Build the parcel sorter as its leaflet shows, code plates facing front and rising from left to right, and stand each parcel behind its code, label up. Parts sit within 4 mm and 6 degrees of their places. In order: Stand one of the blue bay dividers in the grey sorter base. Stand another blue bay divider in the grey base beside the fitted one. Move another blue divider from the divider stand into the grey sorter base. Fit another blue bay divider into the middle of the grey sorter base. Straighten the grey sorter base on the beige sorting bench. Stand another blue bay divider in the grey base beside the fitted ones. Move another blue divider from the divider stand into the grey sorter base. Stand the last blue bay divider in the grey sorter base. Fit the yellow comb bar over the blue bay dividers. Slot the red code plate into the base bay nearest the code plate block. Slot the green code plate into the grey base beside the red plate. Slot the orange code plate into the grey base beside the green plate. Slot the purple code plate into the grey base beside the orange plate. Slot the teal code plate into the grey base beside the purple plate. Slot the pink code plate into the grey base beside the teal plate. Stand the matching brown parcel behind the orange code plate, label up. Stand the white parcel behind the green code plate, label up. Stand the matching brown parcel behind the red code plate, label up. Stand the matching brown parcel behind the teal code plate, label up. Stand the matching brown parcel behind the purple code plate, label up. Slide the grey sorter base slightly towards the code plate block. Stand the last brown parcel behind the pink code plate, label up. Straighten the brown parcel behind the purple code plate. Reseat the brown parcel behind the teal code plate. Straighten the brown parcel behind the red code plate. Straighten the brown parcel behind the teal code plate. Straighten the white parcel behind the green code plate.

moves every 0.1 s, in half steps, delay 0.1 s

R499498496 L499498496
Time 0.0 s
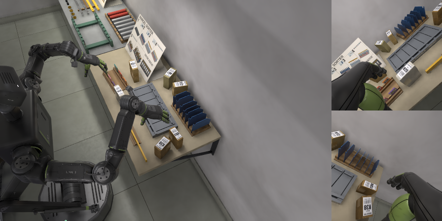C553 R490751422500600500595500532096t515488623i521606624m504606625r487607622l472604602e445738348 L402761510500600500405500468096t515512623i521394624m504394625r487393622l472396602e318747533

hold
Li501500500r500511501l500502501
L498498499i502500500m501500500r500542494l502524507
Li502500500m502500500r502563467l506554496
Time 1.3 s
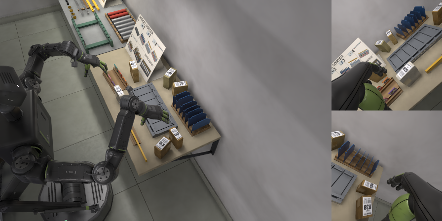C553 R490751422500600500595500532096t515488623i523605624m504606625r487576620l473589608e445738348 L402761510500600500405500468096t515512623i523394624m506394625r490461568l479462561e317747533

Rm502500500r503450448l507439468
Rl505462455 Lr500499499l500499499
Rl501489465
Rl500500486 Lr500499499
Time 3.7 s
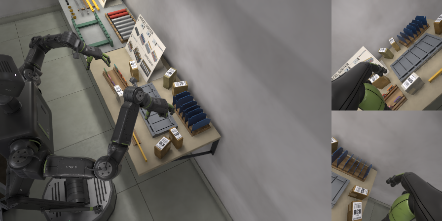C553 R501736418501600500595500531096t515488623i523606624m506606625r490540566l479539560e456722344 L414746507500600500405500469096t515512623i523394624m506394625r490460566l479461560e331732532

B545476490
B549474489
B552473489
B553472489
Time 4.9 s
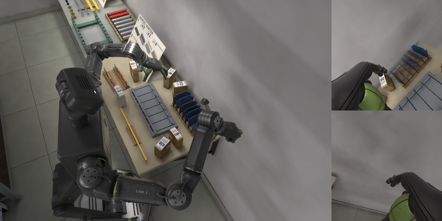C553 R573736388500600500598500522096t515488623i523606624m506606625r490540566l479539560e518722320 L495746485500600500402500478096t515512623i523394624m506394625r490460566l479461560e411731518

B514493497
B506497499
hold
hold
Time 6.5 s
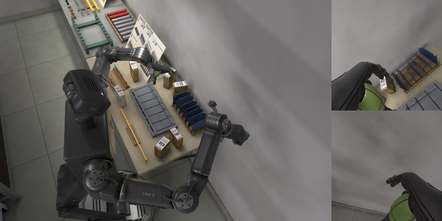C553 R575736387500600500598500521096t515488623i523606624m506606625r490540566l479539560e522722319 L502752488501600497412499453072t515497624i524412626m506409625r490460566l479461560e422737516

L527536521498450499500t500487500i500511500m500512500
L529538520498448501500t500487500i500511500m500512500e549526489
L529538520498446501500t500489500i500512500m500512500e547518490
L529536520499446498500t500490500i500512500m500512500e543512491
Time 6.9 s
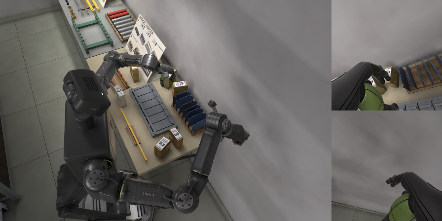C553 R575736387500600500598500521096t515488623i523606624m506606625r490540566l479539560e522722319 L509761494502600495438498422041t515482624i524427626m506425625r490460566l479461560e432743514

L529538520499448496500t500491500i500513500m501512500e539504492
L528538523499448496500t500491500i500506500m501511500e541502490
L528538523498448499500t500491500i500505500m500505500e543502489
L527538521499448496500t500497499i500504499m500502499l500500499e544500487
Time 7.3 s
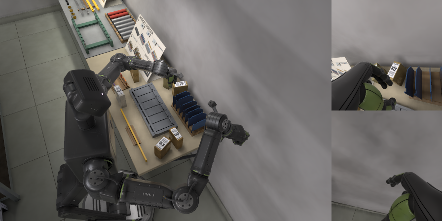C553 R575736387500600500598500521096t515488623i523606624m506606625r490540566l479539560e522722319 L516770499506600495474497404020t515472624i524437626m506436625r490460566l479461560e441744512

L527538521499448496500t501484495i498511497m499509496r500500498l500500498e546496486
L528538523499446496500t500496499i499503499m500503499r500500499l500500499e547498484
L528536523501446496500t501485496i499506498m500507498r500500498l500500498e549500481
L527536521501448496500t499506502i501494501m500496502r500500501l500500501e547494482
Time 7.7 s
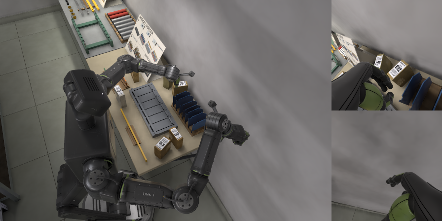C553 R575736387500600500598500521096t515488623i523606624m506606625r490540566l479539560e522722319 L522778504510600497510496401005t516463622i523443624m506441623r490460565l478461558e451743509

L527536519501452496500t500498500i501500500m500501500r500500499l501500500e546494480
L524534516501458496500t499509503i501494502m500495502r500500501l501500501e543502477
L519532513499464498500e537510476
L511530507499476498500i500497501m500497501r500500501l500500501e526512482
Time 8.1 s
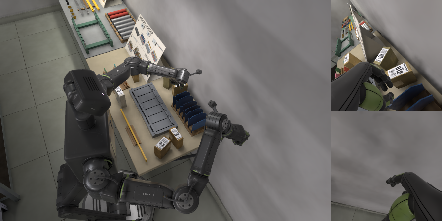C553 R575736387500600500598500521096t515488623i523606624m506606625r490540566l479539560e522722319 L528788509512599500544495410015t515468624i524438625m506438625r490460566l479461559e459744504

L504528501501488498500
L499514498
L498502499
L498498499500500500500
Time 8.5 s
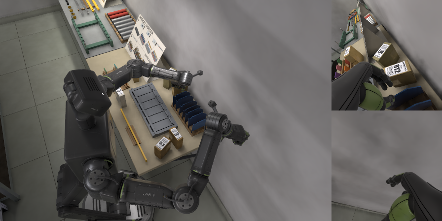C553 R575736387500600500598500521096t515488623i523606624m506606625r490540566l479539560e522722319 L528791509513599501547495412016t515469624i524438626m506438625r490460566l479461560e460745503

hold
L499500496
L503514495
L505532496498498501500
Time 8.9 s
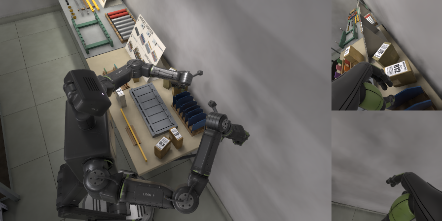C553 R575736387500600500598500521096t515488623i523606624m506606625r490540566l479539560e522722319 L529792509512599501547495412016t515469624i524438626m506437625r490460566l479461560e461746503

L505542496
L501544496
L498540494
L499532496
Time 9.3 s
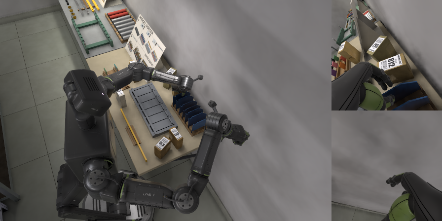C553 R575736387500600500598500521096t515488623i523606624m506606625r490540566l479539560e522722319 L530803508512599500548495412016t515469624i524438626m506437625r490460566l479461560e462750500

L499518498
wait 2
L497496497
Lt500495500i500505500m500505500
hold
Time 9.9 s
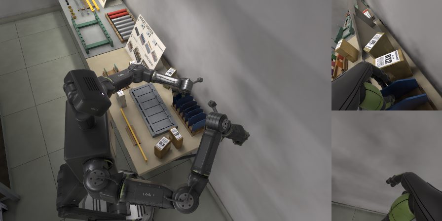C553 R575736387500600500598500521096t515488623i523606624m506606625r490540566l479539560e522722319 L530805508512599500548495412016t515469624i524438626m506438625r490460566l479461560e462751500

Lt500495500i500506500m500505500
Lt500495500i500506500m500505500
Lt500496500i500506500m500505500
Lt500496500i500505500m500505500
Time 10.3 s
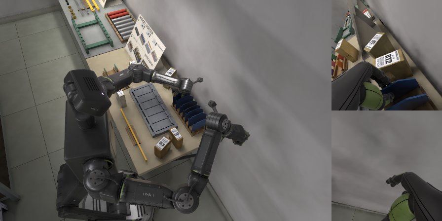C553 R575736387500600500598500521096t515488623i523606624m506606625r490540566l479539560e522722319 L530805508512599500548495412001t515462625i524446626m506445625r490460566l479461560e462751500

L498494499t500498499i500502499m500500499
L498474499t501493497i499503498m500501498r500500499l500500499
L496454499500504500500t501489496i498504498m500503498r500500497l501500497
L477450501500520500500t501491497
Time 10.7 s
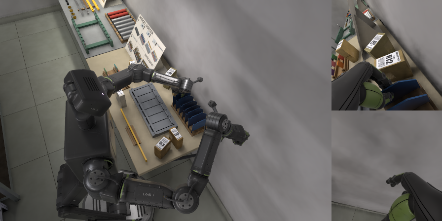C553 R575736387500600500598500521096t515488623i523606624m506606625r490540566l479539560e522722319 L529800509512599500547495412000t515461624i524447626m506446624r490460565l479461558e461750501

L458454498502540501500i499506498r500500497l501499497e444468544
L440466495503554503500r500500497l501500498
L431474492503562503500i499505498l500500498
L430478490503564503500r500500497l500500498
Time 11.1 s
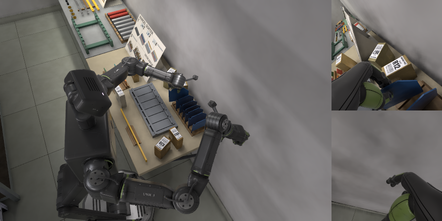C553 R575736387500600500598500521096t515488623i523606624m506606625r490540566l479539560e522722319 L520793508511599499517497401000t515461624i524447626m507446625r490460562l479460555e444743511

L430476490503564503500
L431480487503564503500m499504498r500499497l500499498
L431482487503566503500
L428486484502566501500
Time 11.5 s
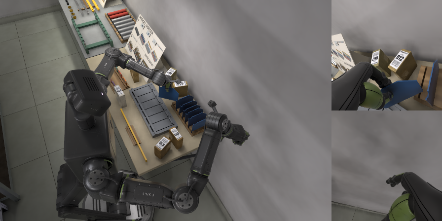C553 R575736387500600500598500521096t515488623i523606624m506606625r490540566l479539560e522722319 L503789506507600497462500408000t515461624i524447626m506446625r490459558l479459553e421732517

L427490480502564501500r500499498l500499498
L430494477504564501500
L436496475504566499500
L450498467503566497500r499498499
